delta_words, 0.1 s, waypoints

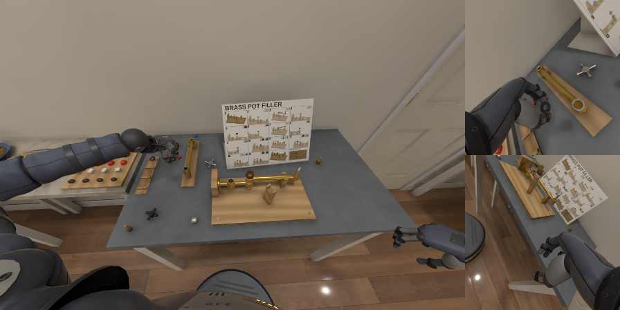R 494 498 94, 0 100 1, -58 0 81, 36, tips 14 21 124, 24 73 126, 6 73 125, -10 40 66, -21 39 59. L -264 510 451, 0 100 0, -18 0 -98, 19, tips 15 -29 124, 23 -63 125, 6 -62 125, -11 -42 56, -22 -42 51. Base. Camera 609, 0 73 68, 100 0 0

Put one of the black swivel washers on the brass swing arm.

R right 0 tipaway 0 open 1t500500500i501501499m500500500r500500500l500500500 L right 71 up 25 near 8 cw 2 close 14t500486496i499507498m500507497r500499500l501501501 B500500500
